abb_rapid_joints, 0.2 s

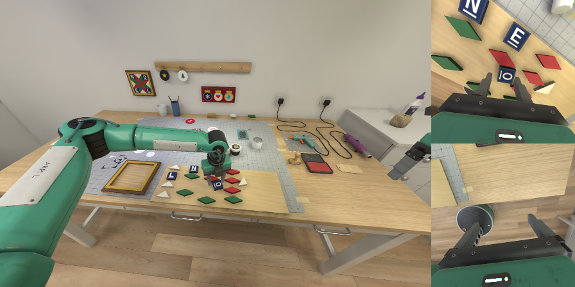R joints 101 90 -75 113 -80 113 -155, 409 -526 262, 0 0 -100, 0 -100 0, 110. L joints 92 20 -101 100 -90 80 -81, 538 13 50, 0 1 -100, 32 -95 -1, 50. Torso joints 619. Base. Camera 142 -1 560, 79 3 -61, 3 -100 0
T_ROB_R: MoveAbsJ [100.5,89.8,-75.4,113.0,-79.9,113.2,-154.8], vmax, fine, tool0;
T_ROB_R: g_MoveTo 110.0;
T_ROB_L: MoveAbsJ [92.4,19.9,-101.1,100.4,-90.1,79.9,-80.8], vmax, fine, tool0;
T_ROB_L: g_MoveTo 49.7;
Set_torso [619.1];
Set_base [0.0,0.0,0.0];

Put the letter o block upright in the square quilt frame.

T_ROB_R: MoveAbsJ [100.5,89.8,-75.4,113.0,-79.8,113.2,-154.7], vmax, fine, tool0;
T_ROB_L: MoveAbsJ [91.7,19.0,-101.1,99.3,-90.3,79.5,-82.2], vmax, fine, tool0;
Set_base [-0.1,0.1,0.0];
